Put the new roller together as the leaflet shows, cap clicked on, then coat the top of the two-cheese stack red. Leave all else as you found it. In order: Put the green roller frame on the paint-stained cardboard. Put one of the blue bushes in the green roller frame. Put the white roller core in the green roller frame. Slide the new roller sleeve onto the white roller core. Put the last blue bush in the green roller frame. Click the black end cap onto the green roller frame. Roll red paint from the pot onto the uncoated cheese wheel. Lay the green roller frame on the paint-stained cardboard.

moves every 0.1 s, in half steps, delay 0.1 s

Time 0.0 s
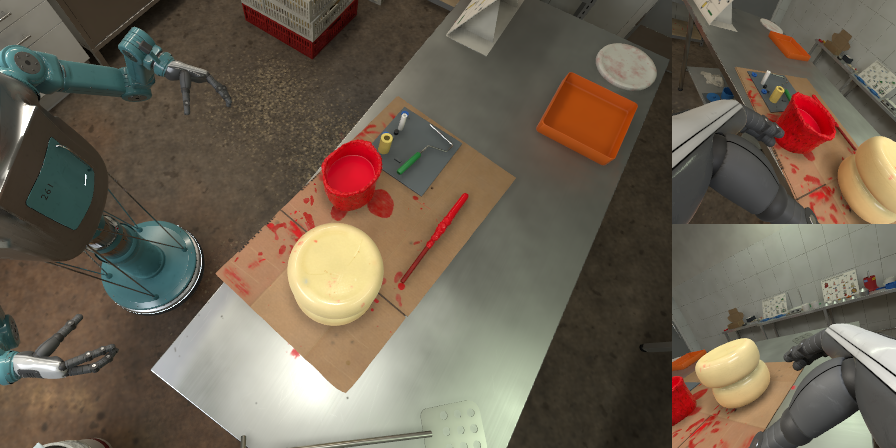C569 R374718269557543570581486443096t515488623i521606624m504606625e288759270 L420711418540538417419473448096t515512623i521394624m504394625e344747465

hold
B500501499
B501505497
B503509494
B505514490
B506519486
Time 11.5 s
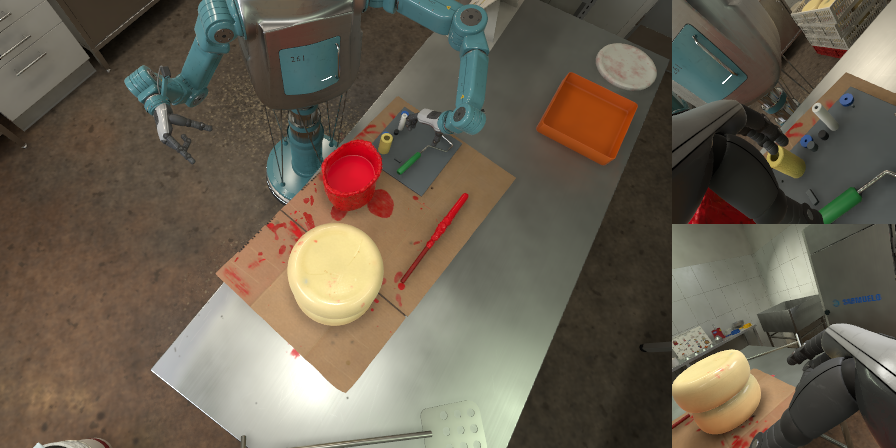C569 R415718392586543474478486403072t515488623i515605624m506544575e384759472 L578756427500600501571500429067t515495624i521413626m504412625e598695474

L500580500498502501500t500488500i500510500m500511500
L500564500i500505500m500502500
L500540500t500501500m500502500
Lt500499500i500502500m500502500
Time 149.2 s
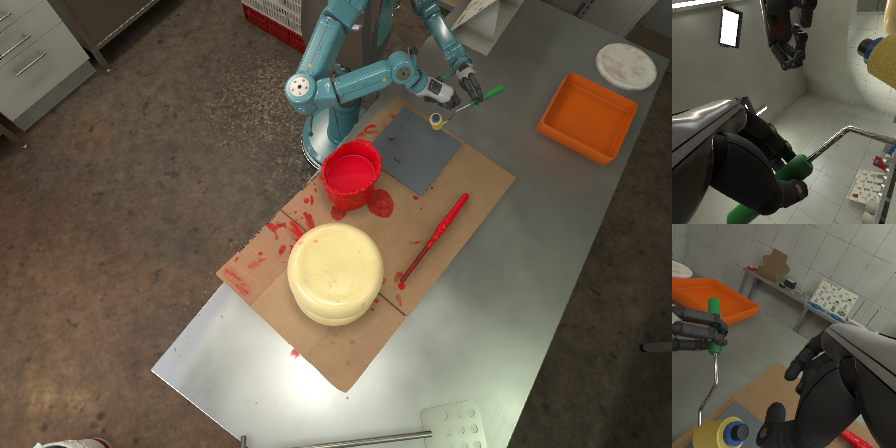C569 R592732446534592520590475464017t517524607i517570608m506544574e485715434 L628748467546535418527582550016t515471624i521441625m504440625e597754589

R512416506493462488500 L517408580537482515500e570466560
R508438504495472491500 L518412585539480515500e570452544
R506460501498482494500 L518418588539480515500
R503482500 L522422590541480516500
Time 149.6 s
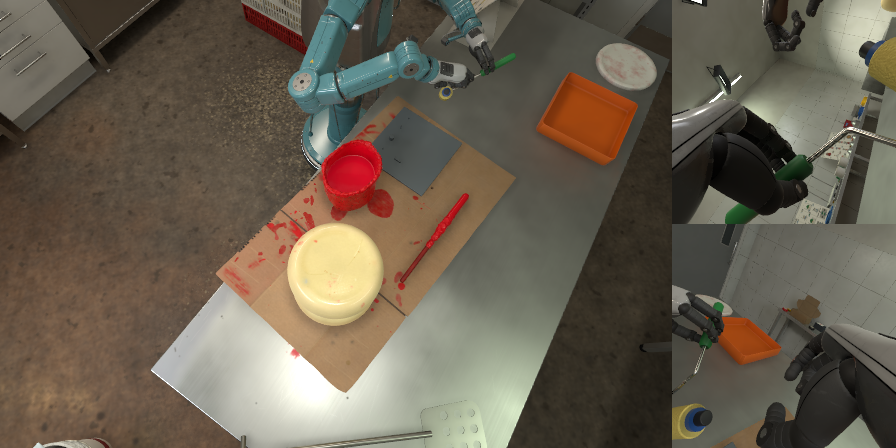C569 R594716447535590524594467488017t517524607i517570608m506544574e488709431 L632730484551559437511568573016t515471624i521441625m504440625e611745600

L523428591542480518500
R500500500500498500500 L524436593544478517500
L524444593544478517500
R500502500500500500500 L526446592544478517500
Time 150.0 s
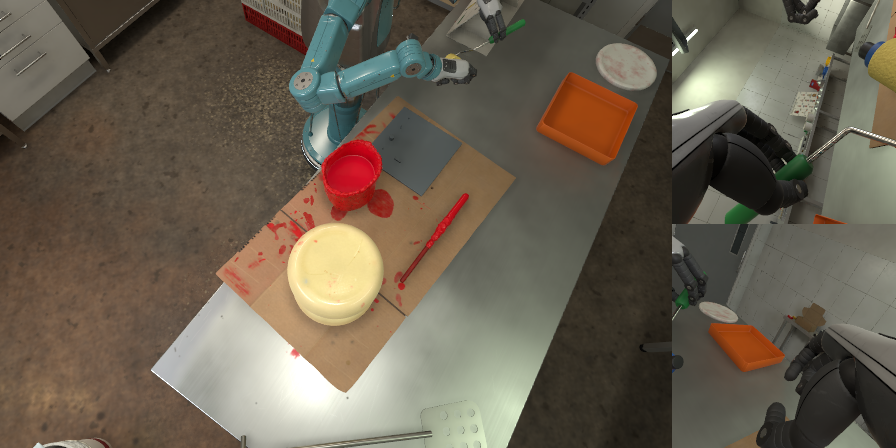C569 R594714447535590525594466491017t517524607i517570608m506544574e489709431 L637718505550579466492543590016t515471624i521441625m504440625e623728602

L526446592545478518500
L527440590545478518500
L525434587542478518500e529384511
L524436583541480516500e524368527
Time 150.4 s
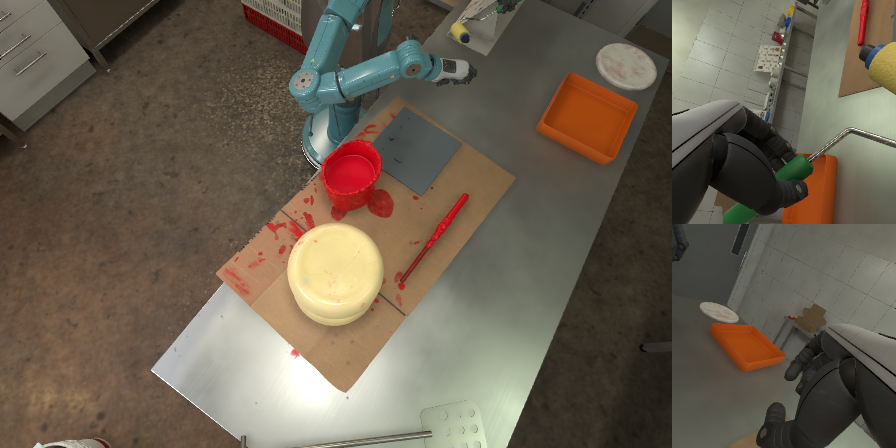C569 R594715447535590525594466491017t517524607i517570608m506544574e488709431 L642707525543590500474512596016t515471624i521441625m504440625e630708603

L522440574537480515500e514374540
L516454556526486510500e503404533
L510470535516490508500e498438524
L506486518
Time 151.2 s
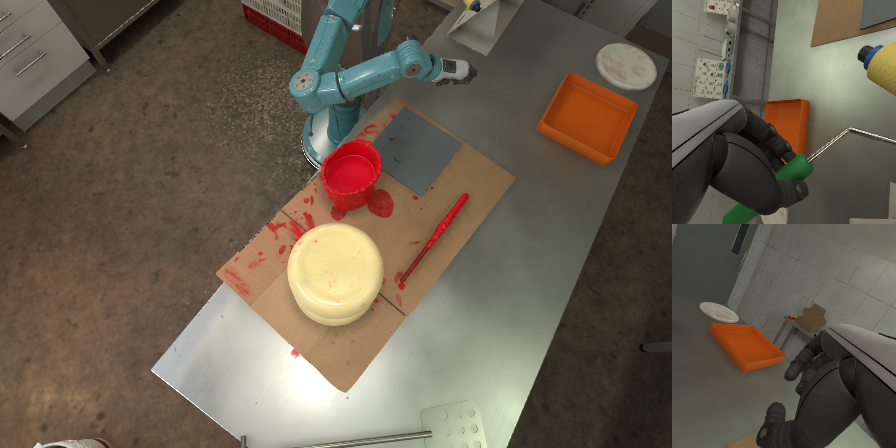C569 R594715447535590525594466491017t517524607i517570608m506544574e489709431 L646695542531591528462485591016t516471624i521441625m504440625e631686610

hold
B500497499
B498489496
B497480492
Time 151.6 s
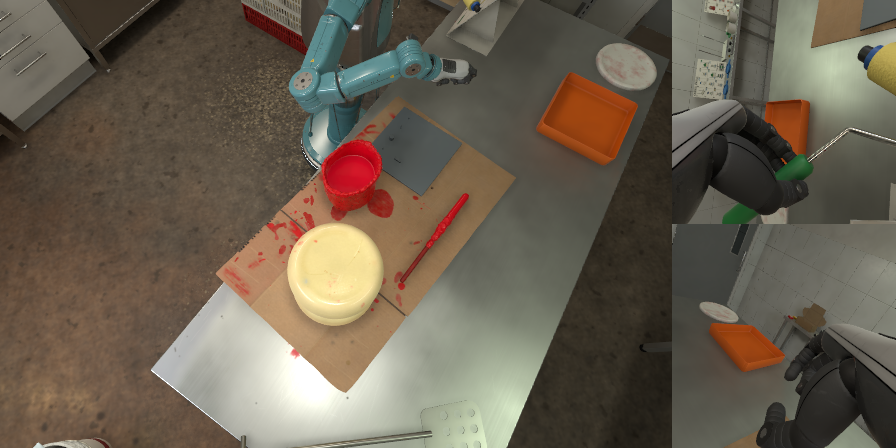C569 R593714446535590525594466490017t517524607i517570608m506544574e487709429 L645695540531591528462485591016t516471624i521441625m504440625e631686608

B496471489
B494463486
B493456484
B492450481
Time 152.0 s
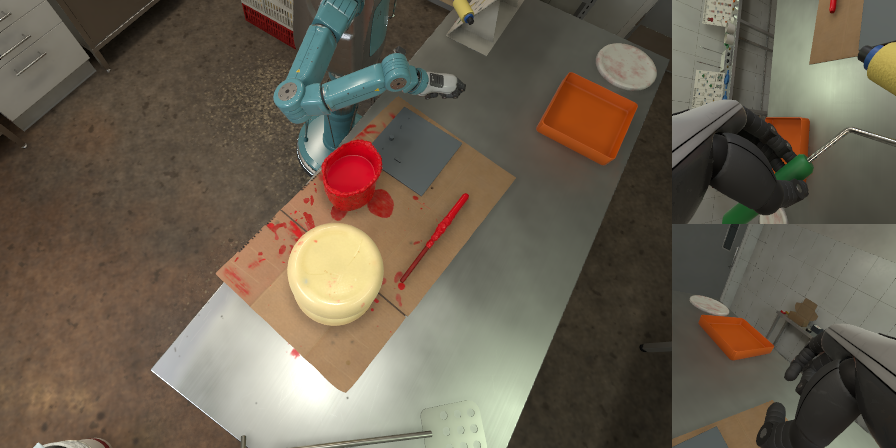C569 R581714429536590523593466486017t517524607i517570608m506544574e474709417 L636695521533591526466485593016t516471624i521441625m504440625e625686590

B491444479
B490439477
B490436476
B489434475
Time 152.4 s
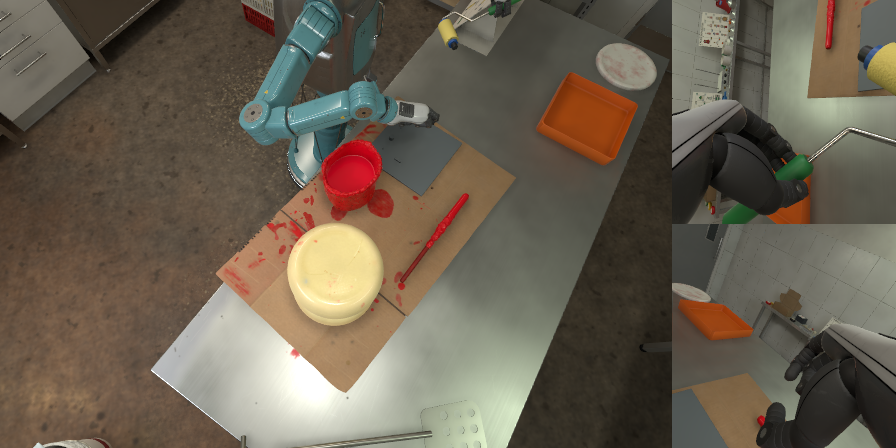C569 R558715402538590521592466480017t517524607i517570608m506544574e451709398 L620695490535591524473485595016t516471624i521441625m504440625e613686560

B489433474
B488432474
B489433475
B489436476
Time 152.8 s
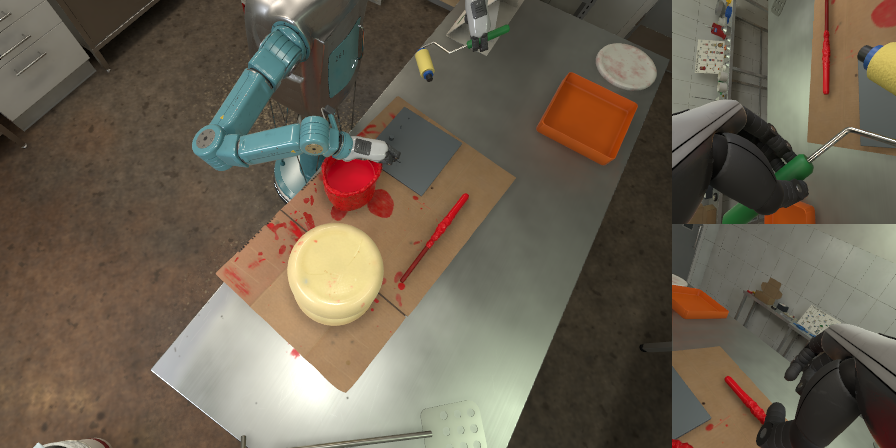C569 R530715374539590518590466473017t517524607i517570608m506544574e423709378 L598695457536591522480485597016t516471624i521441625m504440625e597686527

B490439476
B491443478
B492449481
B493456483
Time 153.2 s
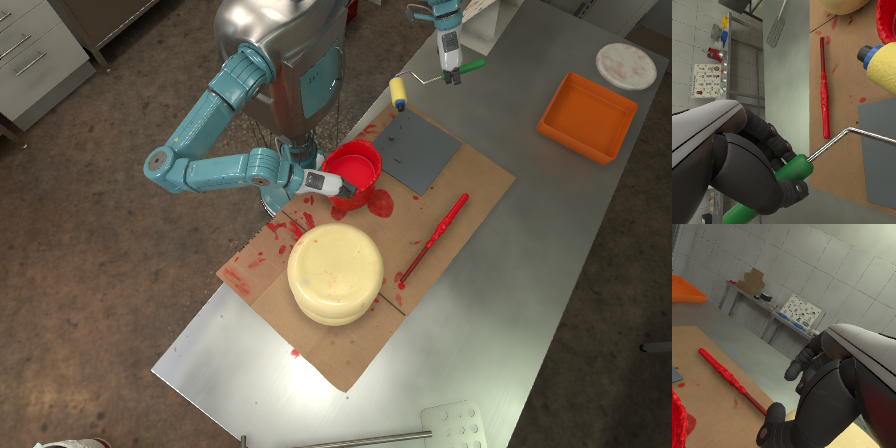C569 R504715352541590515588466467017t517524607i517570608m506544574e398709364 L578695430538591519487485598016t516471624i521441625m504440625e582686500

B494463486
B495470489
B497479492
B499488495
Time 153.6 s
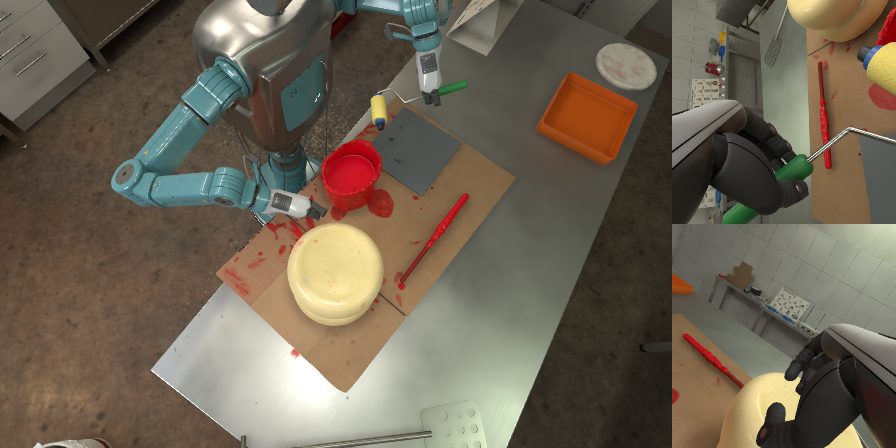C569 R490715340541590514587466464017t517524607i517570608m506544574e384709356 L566695416539591518490485598016t516471624i521441625m504440625e573686486

B500495498
B501494498
B502487495
B503477491
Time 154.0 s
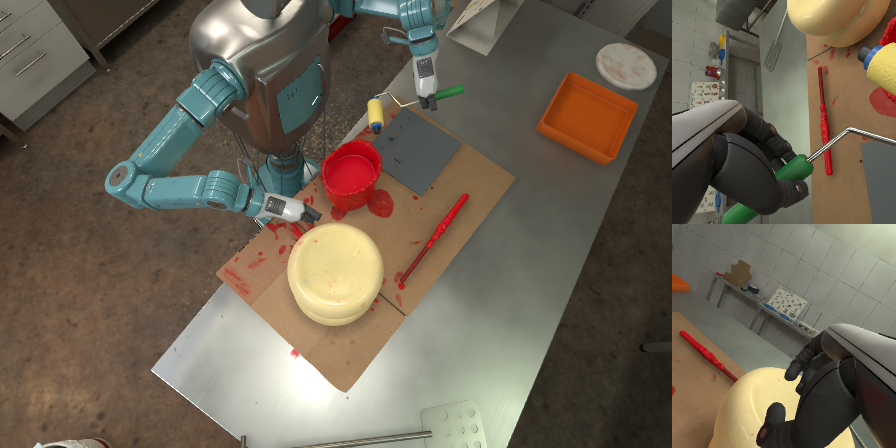C569 R487714338541590513586466463017t517524607i517570608m506544574e381709354 L565695413538591517491485599016t516471624i521441625m504440625e571686481

B505468488
B506460485
B507453483
B508447481
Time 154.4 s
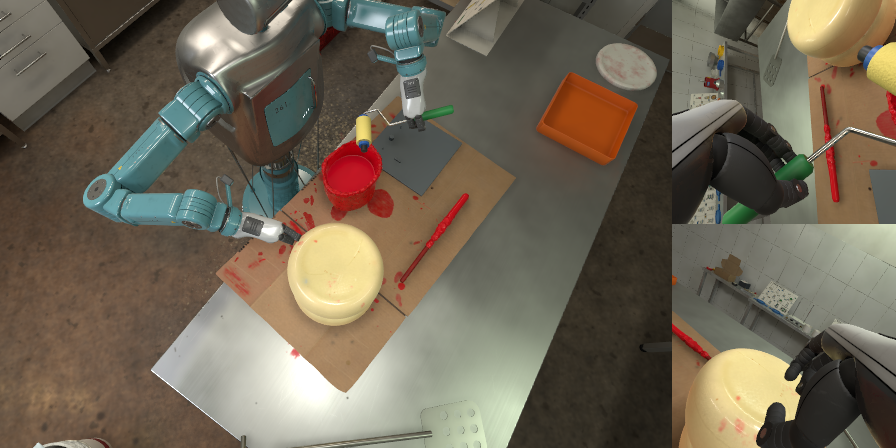C569 R473714322542590511585466459017t517524607i517570608m506544574e368709343 L554695393539591515496485599016t516471624i521441625m504440625e563686462

B508442479
B509438477
B509434475
B509432474
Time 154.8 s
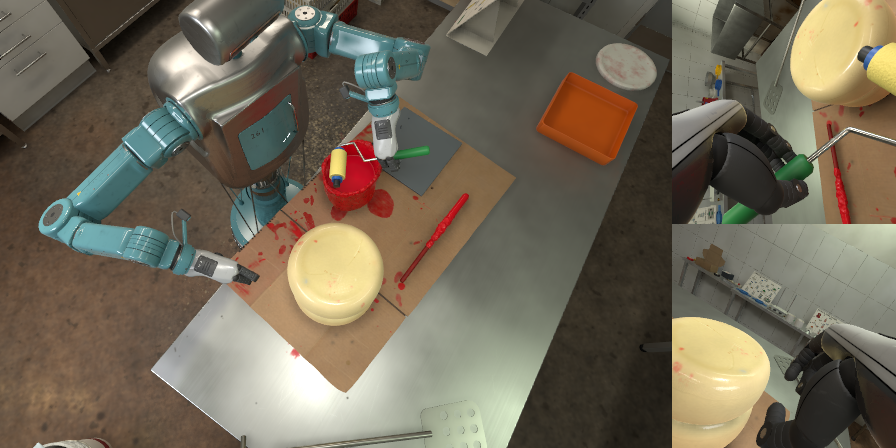C569 R449714297542590509582466453017t517524607i517570608m506544574e346709325 L535695363540591513502485599016t516471624i521441625m504440625e549686430

B509432474
B510432475
B510433475
B509435476
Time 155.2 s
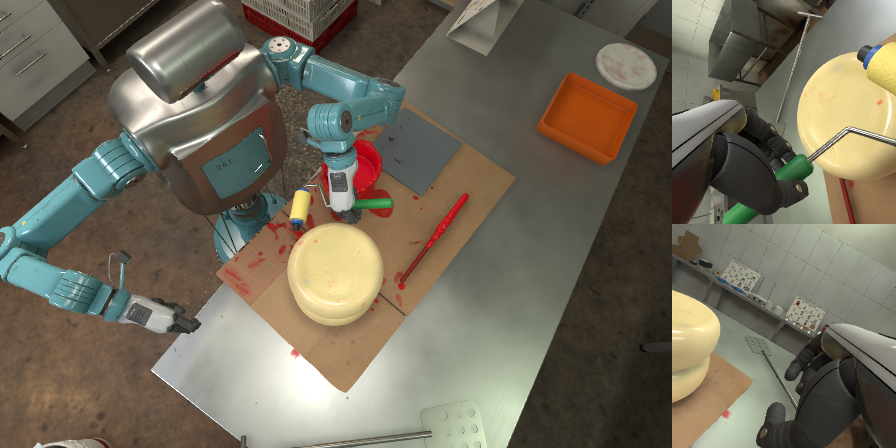C569 R420715272543590505578466447017t517524607i517570608m506544574e319709308 L510695330541591510510485598016t516471624i521441625m504440625e530686397

B509439477
B508444479
B507450481
B506456484
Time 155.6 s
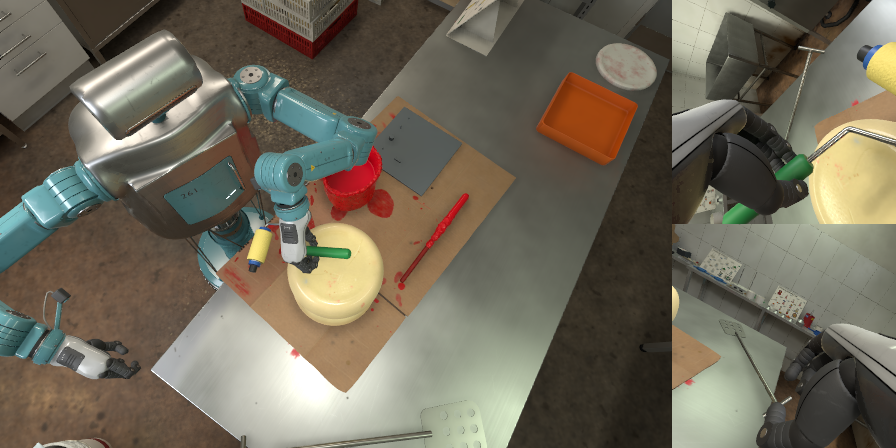C569 R394715252543590503574466442017t517524607i517570608m506544574e296709295 L488695305542591507517485597016t516471624i521441625m504440625e512686370

B506463486
B505470489
B503479492
B502488495
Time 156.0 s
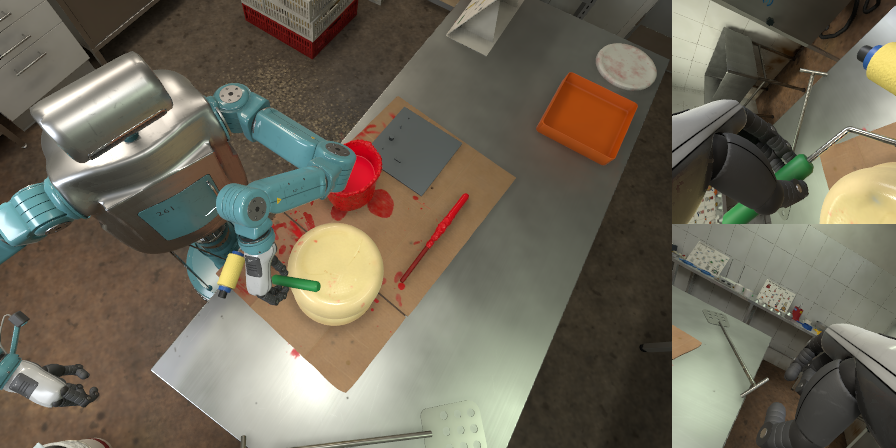C569 R380715242543590501572466439017t517524607i517570608m506544574e284709289 L476695292542591506520485597016t516471624i521441625m504440625e502686356

hold
hold
hold
hold
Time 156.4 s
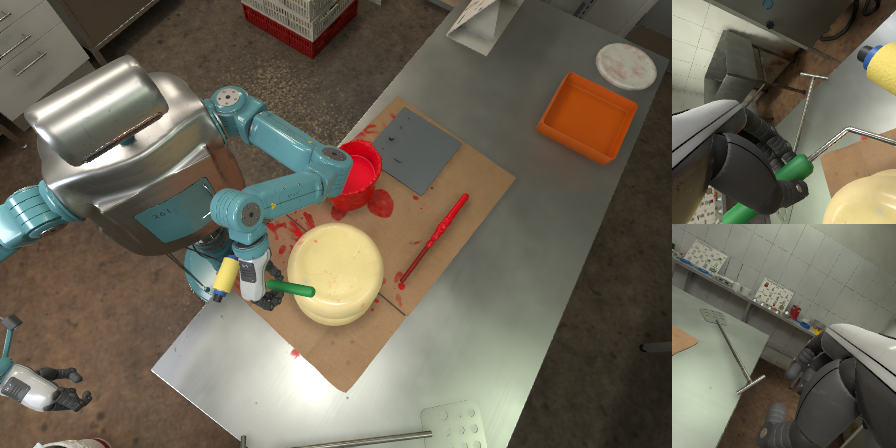C569 R379714242543590501572466439017t517524607i517570608m506544574e283709289 L475695291542591505520485597016t516471624i521441625m504440625e502686355

hold
hold
hold
hold
L512500516e516492523
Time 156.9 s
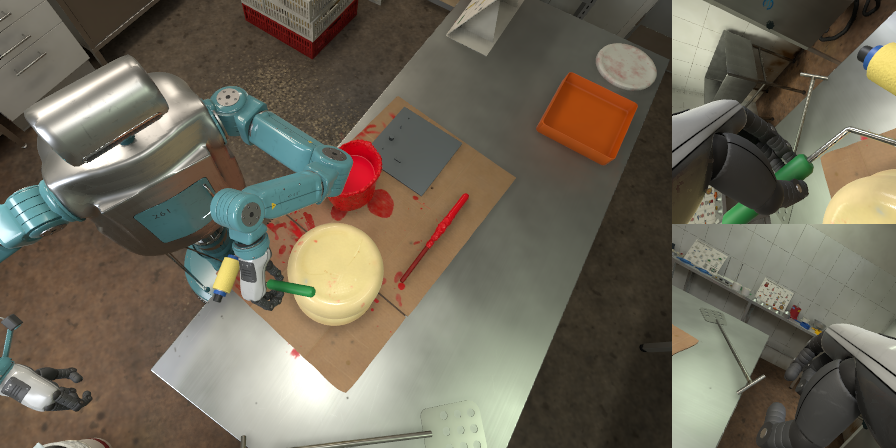C569 R379715242543590501572466439017t517524607i517570608m506544574e283709289 L475695291542591505520485597016t516471624i521441625m504440625e502686355

L527500538499500498500e532484551
L550502567e549472589
L566504588500500497500e556476614
L576504601499500496500e549502624
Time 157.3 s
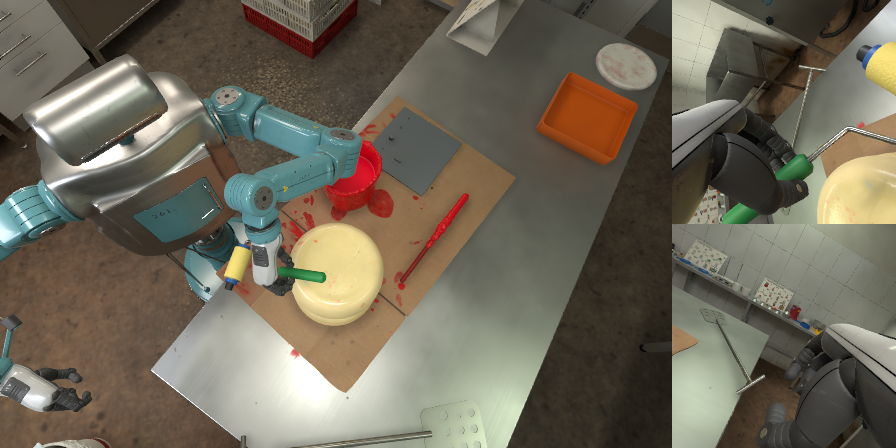C569 R379715242543590501572466439017t517524607i517570608m506544574e283709289 L484696303544590505520485597016t516471624i521441625m504440625e511682372

L578504607499500496500e540516626
L579506608500498497500
L580506610500498497500
L582504608499500496500
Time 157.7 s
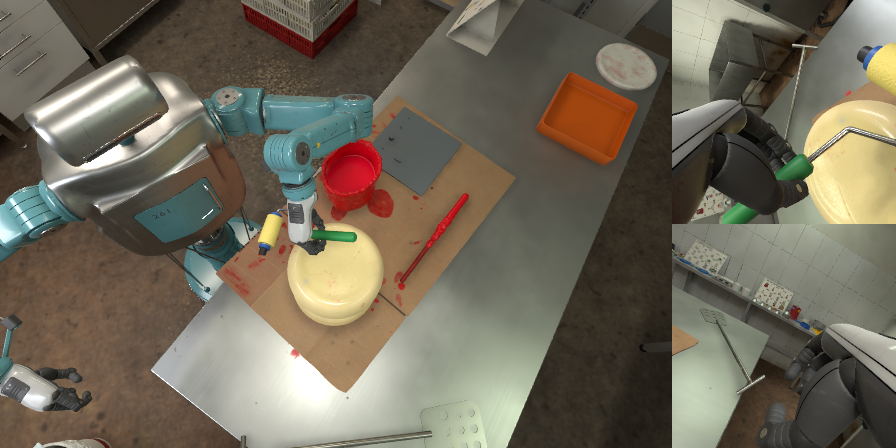C569 R379715242543590501572466439017t517524607i517570608m506544574e283709289 L501697326546589503519486597016t516471624i521441625m504440625e517686399

L581504607499500496500
L579504608499500496500
L579504608501498494500
L580504610501498494500
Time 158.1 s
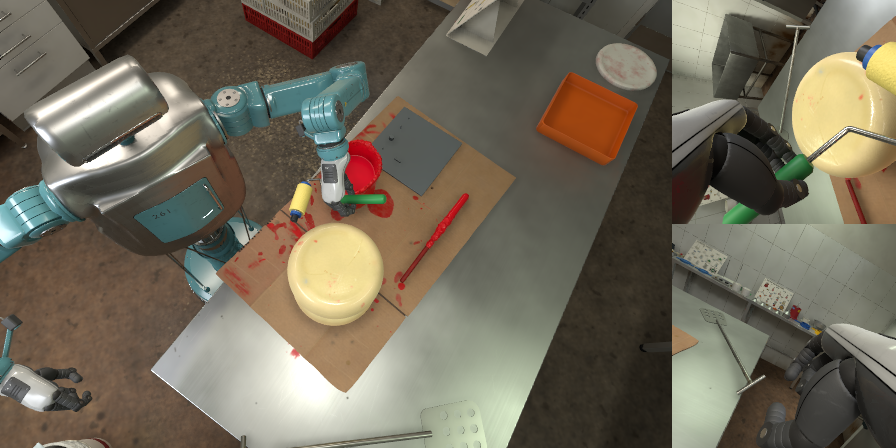C569 R379715242543590501572466439017t517524607i517570608m506544574e283709289 L518698348550587502519487597016t516471624i521441625m504440625e512690428

L581504607
L581504607499500496500
L579504608499500496500
L577504605499498496500
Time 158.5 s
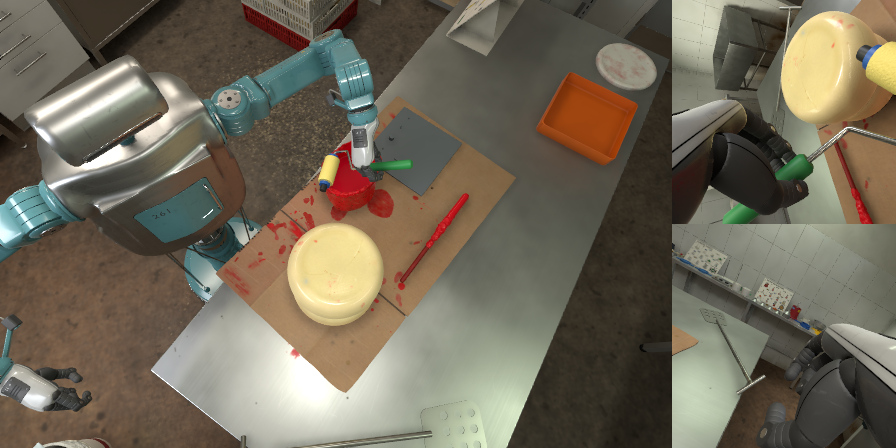C569 R379715242543590501572466439017t517524607i517570608m506544574e283709289 L535699371552585502518487597016t516471624i521441625m504440625e499690451

L571504594499498496500e456500544
L553504571e472504527
L534502547500500497500e484506515
L516502523
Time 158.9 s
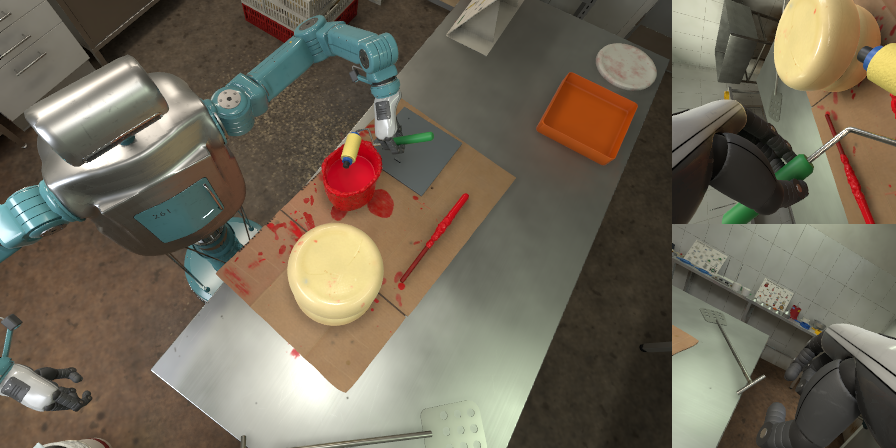C569 R379714242543590501572466439017t517524607i517570608m506544574e283709289 L547700387554584501518488598016t516471624i521441625m504440625e491690458

L506500508
hold
hold
hold
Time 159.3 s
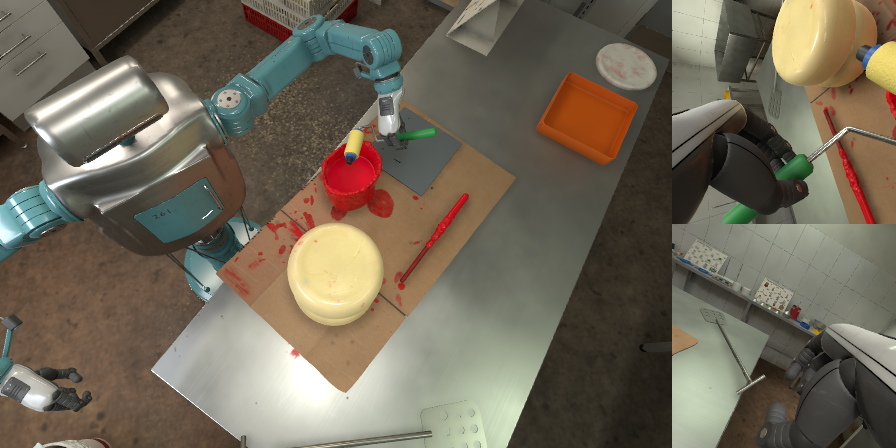C569 R379715242543590501572466439017t517524607i517570608m506544574e283709289 L548700388555584501517487598016t516471624i521441625m504440625e491690458

hold
hold
hold
hold
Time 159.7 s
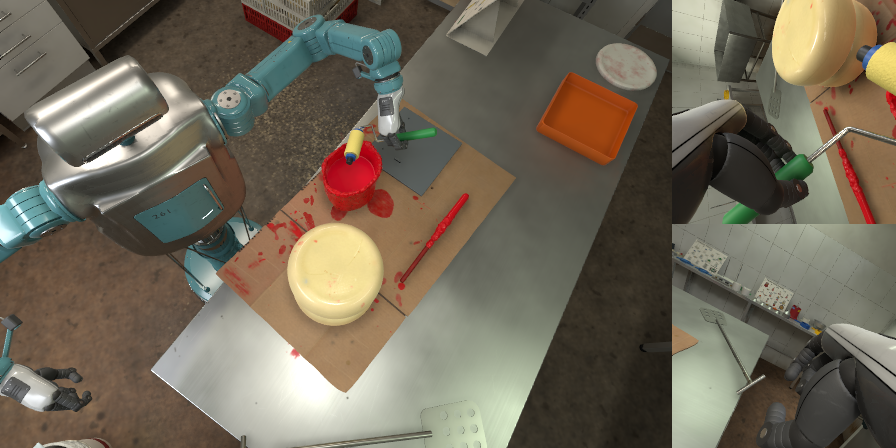C569 R379715242543590501572466439017t517524607i517570608m506544574e283709289 L548700388555584501517487598016t516471624i521441625m504440625e491690458

hold
hold
hold
hold
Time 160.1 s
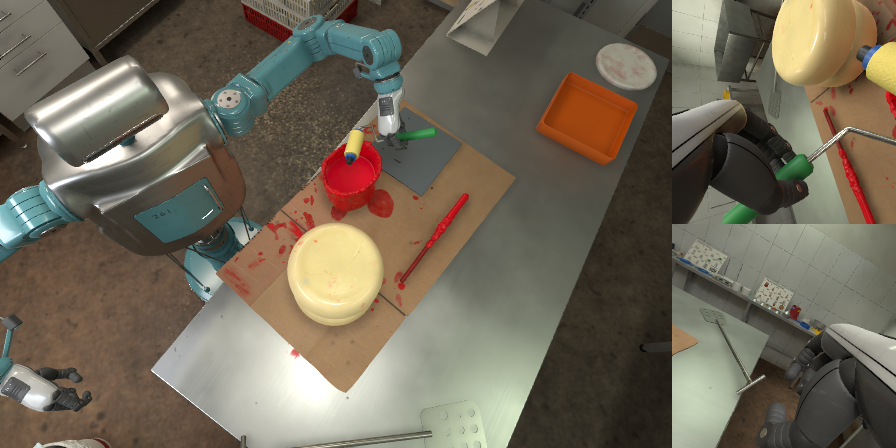C569 R379715242543590501572466439017t517524607i517570608m506544574e283709289 L548700388555584501517487598016t516471624i521441625m504440625e491690458

hold
hold
hold
hold
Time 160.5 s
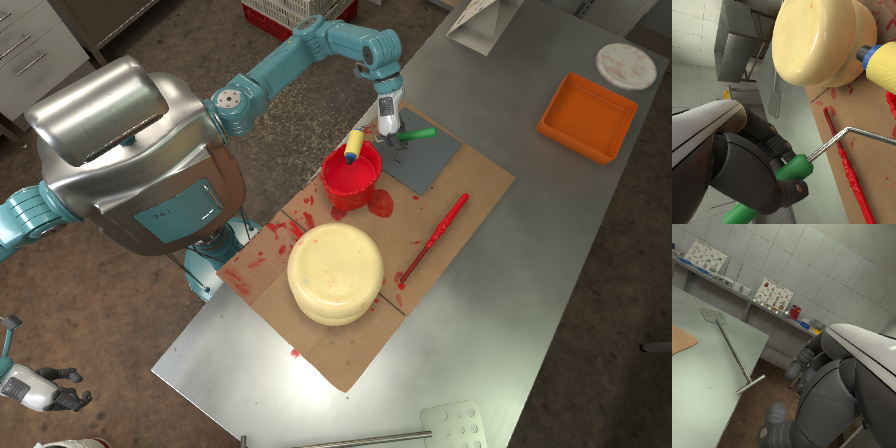C569 R379715242543590501572466439017t517524607i517570608m506544574e283709289 L548700388555584501517487598016t516471624i521441625m504440625e491690458

hold
L491518502501500494500
L482540506499500488500
L471564512496500482500
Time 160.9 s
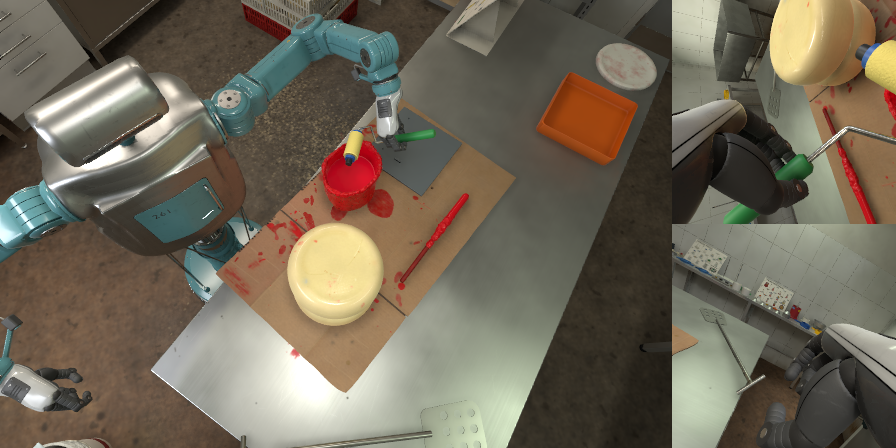C569 R379715242543590501572466439017t517524607i517570608m506544574e283709289 L546704388558581501517486598016t516471624i521441625m504440625e487690461

L466578511495500481500
L472582507496500485500
L484578502498500491500
L494574502e475512514
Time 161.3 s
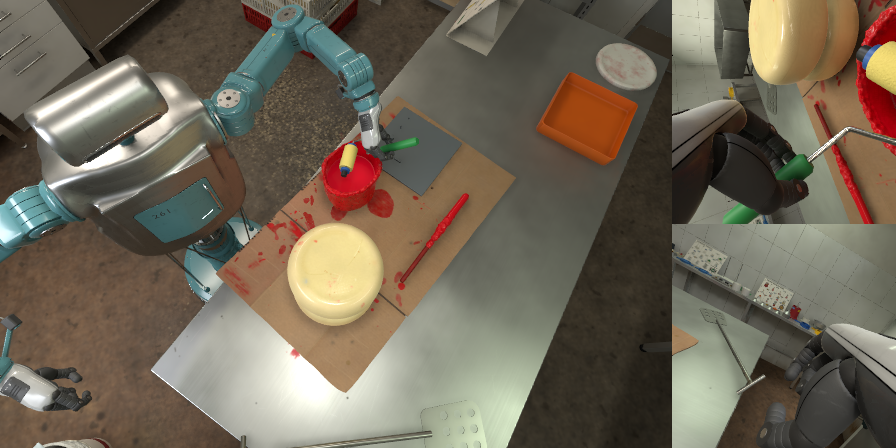C569 R379715242543590501572466439017t517524607i517570608m506544574e283709289 L541720389567574500515487598016t516471624i521441625m504440625e474692469

L498568501e488512507
L498560501e494506502
L498554501e497502500
L499546498e498504501
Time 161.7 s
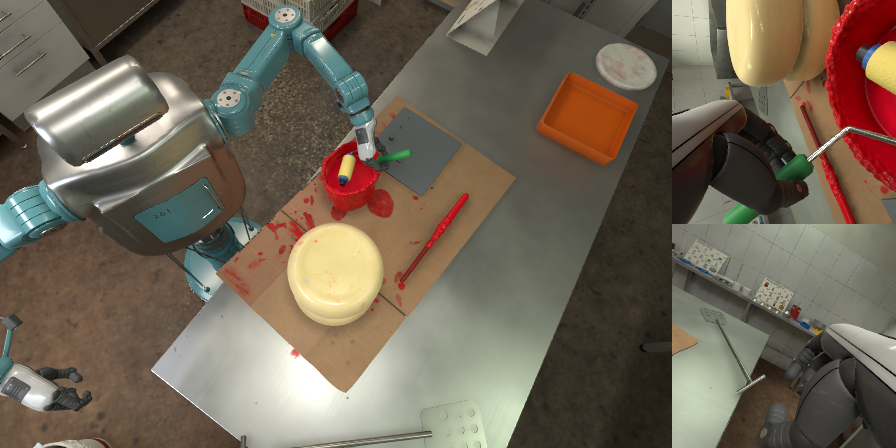C569 R379715242543590501572466439017t517524607i517570608m506544574e283709289 L541733390567574500515487598016t516471624i521441625m504440625e472694470

L500538500
L500530500
L498524501
L499498498
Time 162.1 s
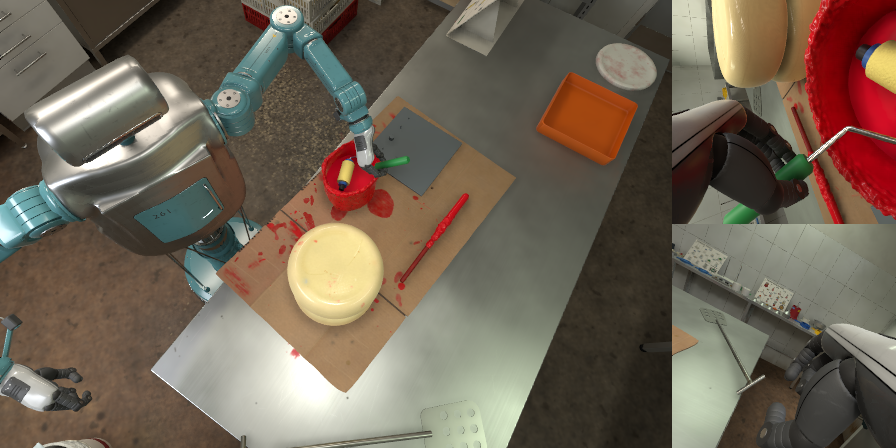C569 R379715242543590501572466439017t517524607i517570608m506544574e283709289 L541740390567574500515487598016t516471624i521441625m504440625e472694470

L500468500
L500444500
L500434500
L500430500e506500498
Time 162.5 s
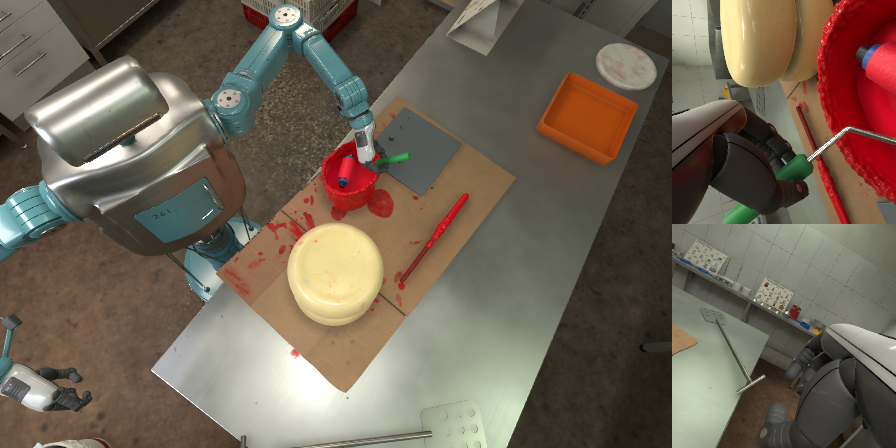C569 R379715242543590501572466439017t517524607i517570608m506544574e283709289 L541730390567574500515487598016t516471624i521441625m504440625e472693470

L500428497e512502496
L500422490e523498490
L498414478500498503500
L497406464502496506500
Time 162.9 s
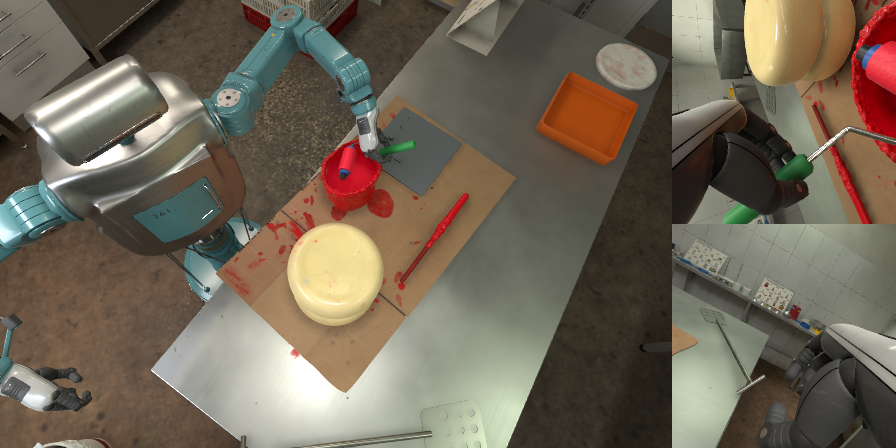C569 R379715242543590501572466439017t517524607i517570608m506544574e283709289 L541714388566575500515487598016t516471624i521441625m504440625e477692468

L496406452502494506500
L486422433502494509500
L472442415502492509500
L460470400502492509500
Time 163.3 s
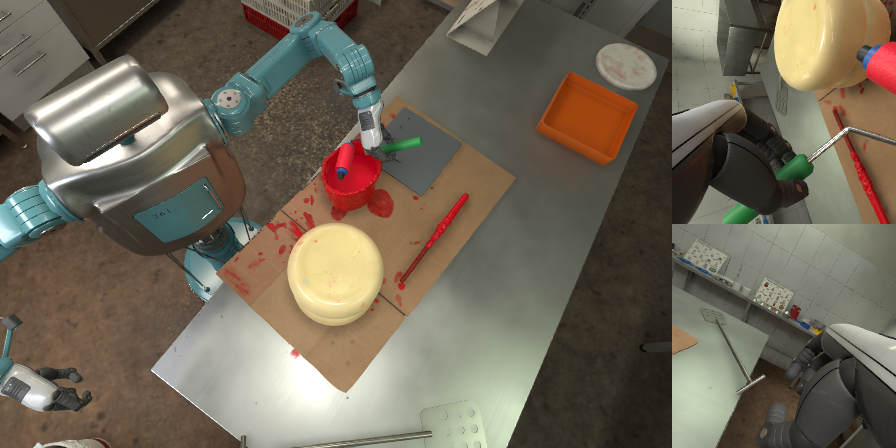C569 R379715242543590501572466439017t517524607i517570608m506544574e283709289 L537698375562579504511486598016t516471624i521441625m504440625e494689455

L452494393502492509500
L447508389500492510500
L447510389500492510500
L447510389502492509500e557508362
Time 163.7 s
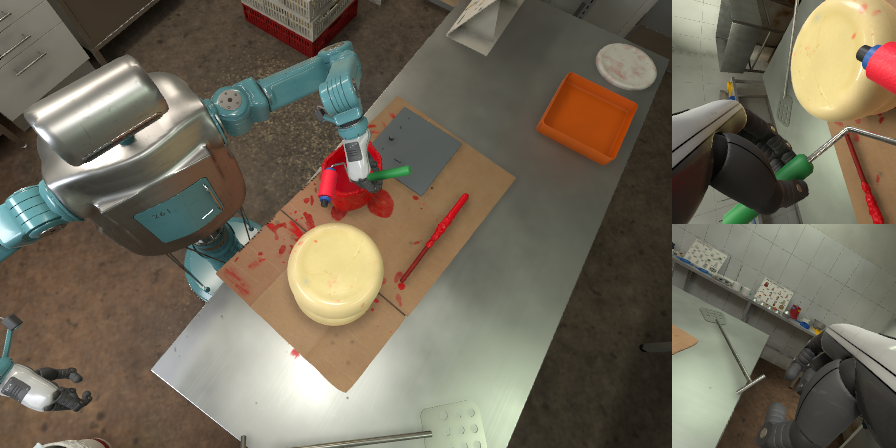C569 R379715242543590501572466439017t517524607i517570608m506544574e283709289 L527698352556583508506486599016t516471624i521441625m504440625e511692431

L447508389502492509500e541500367
L450508397501492507500
L457512412501494507500
L474522447499496506500
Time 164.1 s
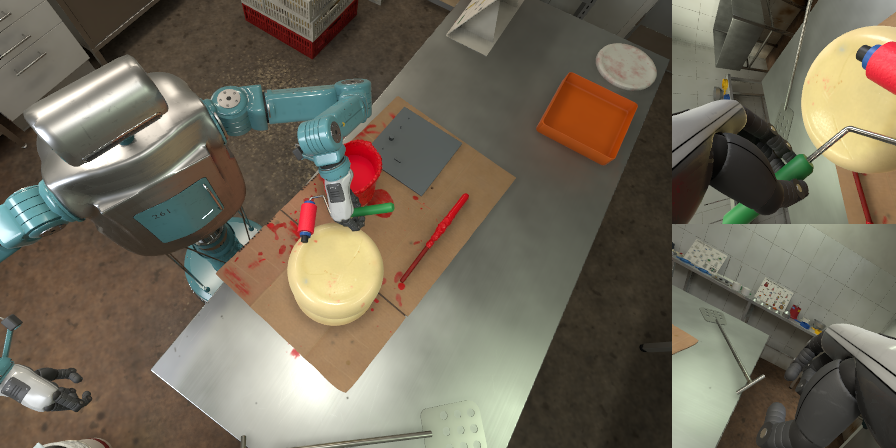C569 R379715242543590501572466439017t517524607i517570608m506544574e283709289 L516700331550585513501485599016t516471624i521441625m504440625e517692405

L488530479
L498522497
hold
L500500500
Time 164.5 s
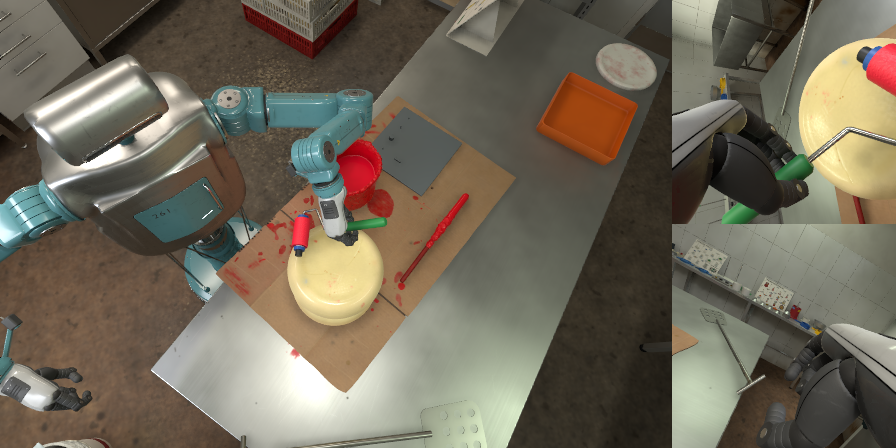C569 R379714242543590501572466439017t517524607i517570608m506544574e283709289 L515704328549586512500485599016t516471624i521441625m504440625e517693403

hold
hold
hold
hold
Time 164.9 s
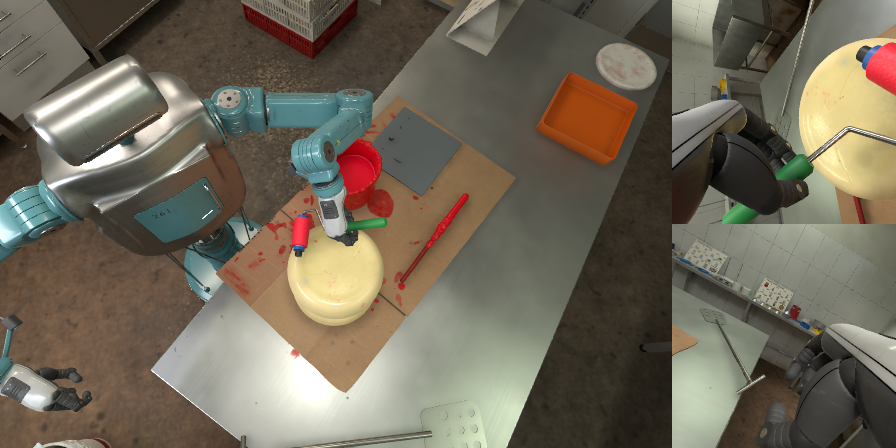C569 R379715242543590501572466439017t517524607i517570608m506544574e283709289 L515704328549586512501486599016t516471624i521441625m504440625e517693403

L501500502
hold
hold
hold
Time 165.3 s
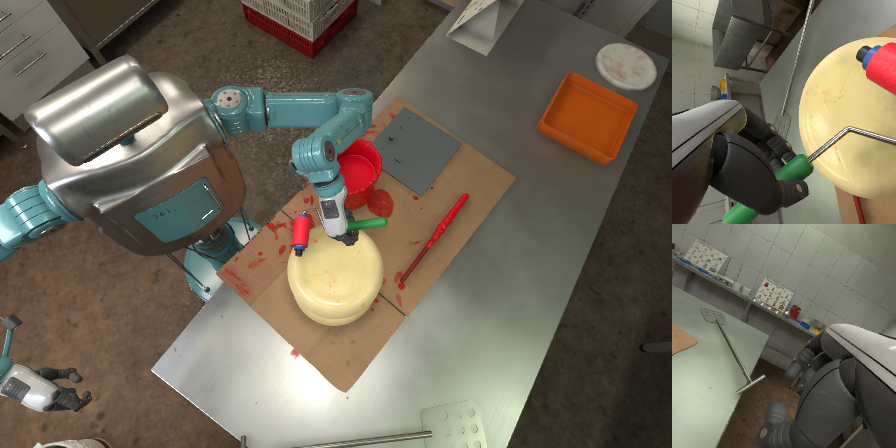C569 R379715242543590501572466439017t517524607i517570608m506544574e283709289 L515704328549586512501486599016t516471624i521441625m504440625e517693403

hold
hold
hold
hold
